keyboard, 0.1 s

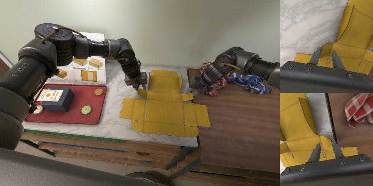R 290 612 465, -21 96 16, 97 23 -11, 38. L 4 612 497, 24 96 12, 97 -23 -10, 37. Base. Head 11 53. Camera 670, 0 80 60, 100 0 0

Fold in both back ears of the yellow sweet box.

R> d10 f6 s1 l1 x1 L> a10 f6 w1 x1
